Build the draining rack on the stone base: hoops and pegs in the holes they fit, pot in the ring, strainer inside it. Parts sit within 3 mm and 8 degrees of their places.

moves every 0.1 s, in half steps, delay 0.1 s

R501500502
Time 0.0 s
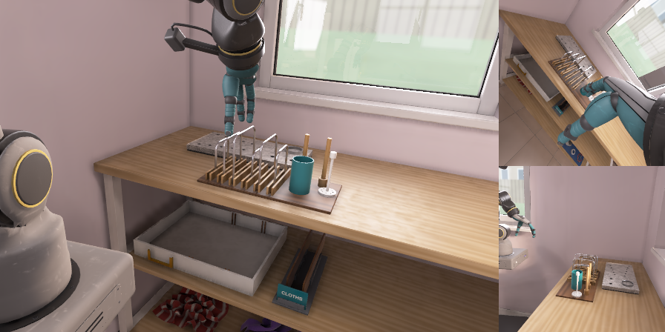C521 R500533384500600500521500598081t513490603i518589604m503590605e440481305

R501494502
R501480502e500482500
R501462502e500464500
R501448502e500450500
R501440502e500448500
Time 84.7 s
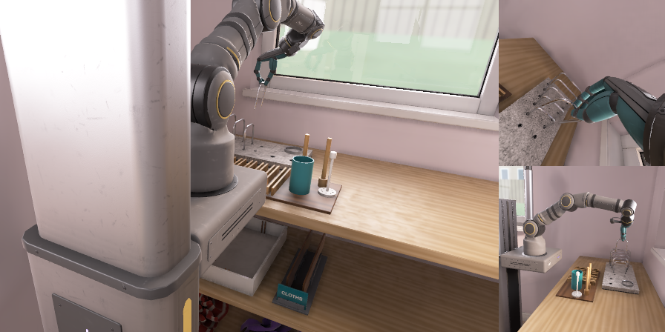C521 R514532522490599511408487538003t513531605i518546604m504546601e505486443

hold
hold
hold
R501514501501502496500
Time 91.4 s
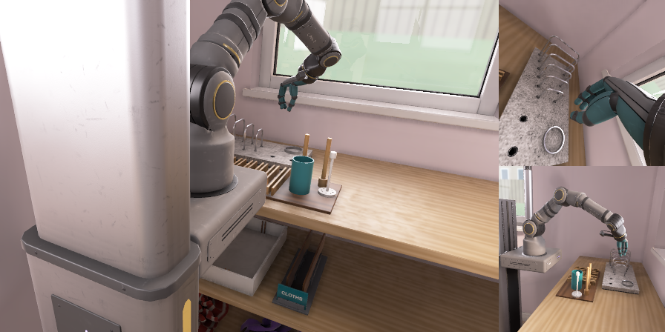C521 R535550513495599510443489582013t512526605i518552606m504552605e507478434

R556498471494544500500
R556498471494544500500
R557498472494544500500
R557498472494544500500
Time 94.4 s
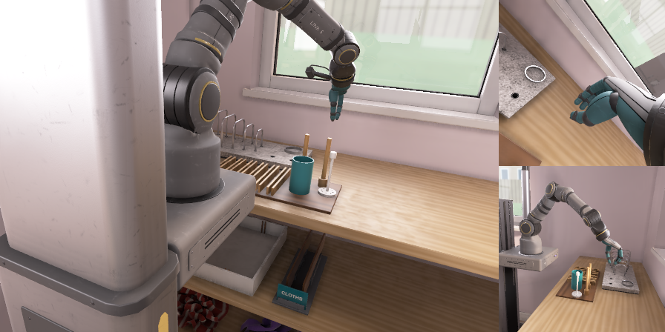C521 R561549485500600500537500593013t512526605i518552606m504552605e490473417

B452521501
B460517500
B472512500
B487505500
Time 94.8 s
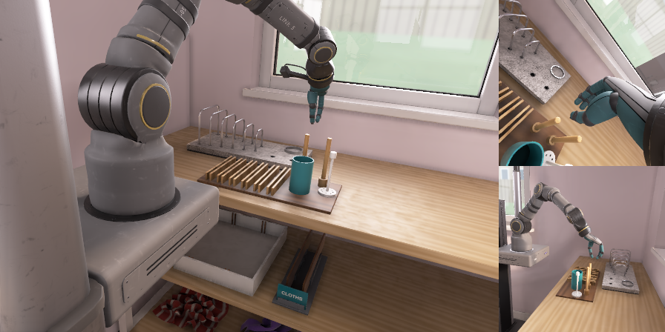C521 R545549470501600500537499593013t512526605i518552606m504552605e477473404

hold
hold
hold
hold
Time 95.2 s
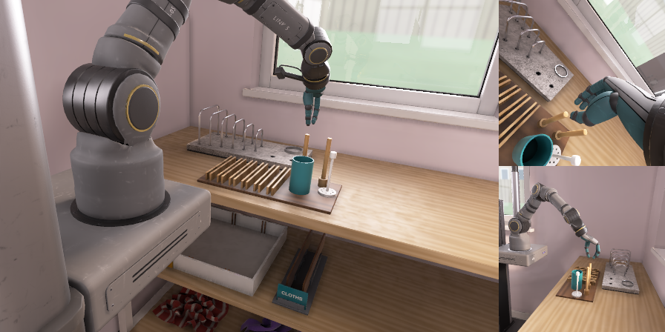C521 R545549469500600500537500593013t512526605i518552606m504552605e476473404

hold
hold
R500514497t501495500i502505500m502505500
R499528496t501493500i502506500m502507500
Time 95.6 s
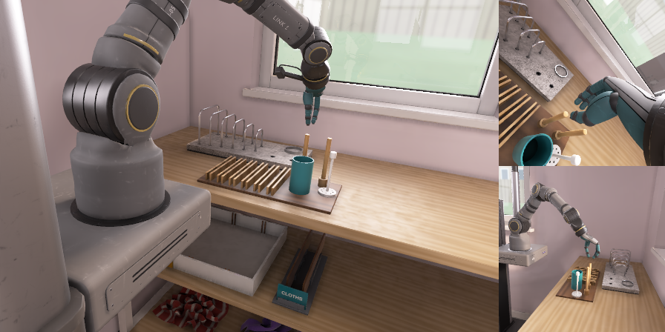C521 R544550469500600500537500593015t512526605i518553606m504553605e477473404

R499546496
R497556497499502501500
R500552497t500499500m500501500
R501540499
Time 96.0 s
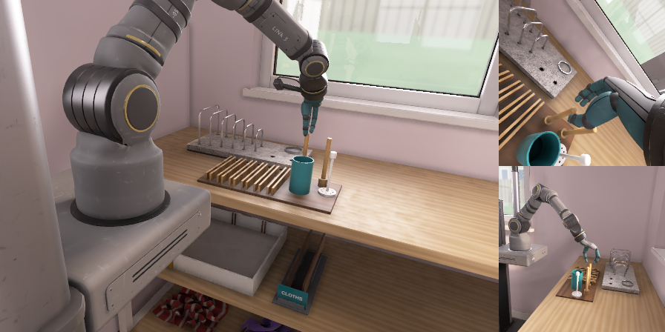C521 R544559468500600500538501593026t513520605i520558606m506559605e479475405

R500522500
hold
hold
hold
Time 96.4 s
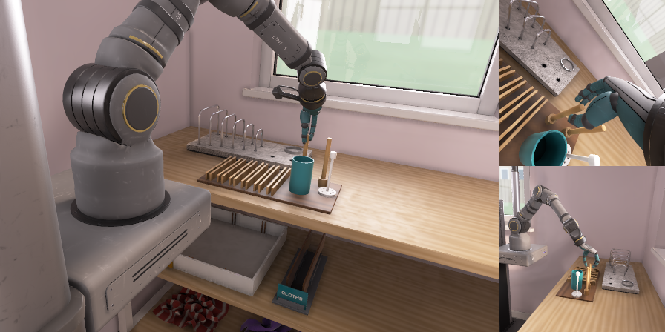C521 R544561468500600500538501593026t513520605i520558606m506559605e480476406

Rt500503500i499499500m499498500
Rt500505499i499497499m499497499
Rt500506499m499497499
Rt500506499i500497499m499497499
Rt500505499i500497499m499497499
Rt501505499i500497499m499497499
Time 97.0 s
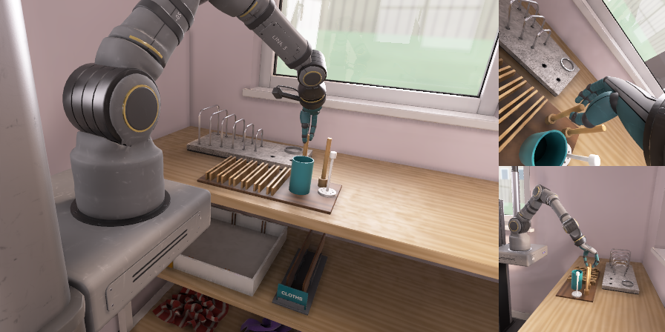C521 R544561468500600500538501593017t513526604i519555605m504556604e480476406

Rt501505499i499497499m499497499
Rt501505499i499497499m500497499
Rt501505499i500497499m500497499
Rt501504499i500497499m500497499
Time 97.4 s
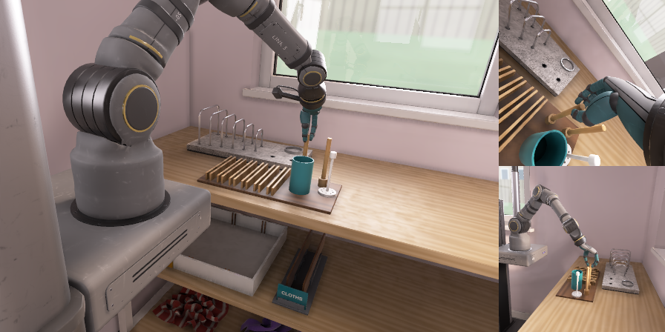C521 R544561468500600500538501593008t514531603i518552604m503552603e480476406

Rt500505499i500497499m500497499
Ri500497499
hold
R501498499
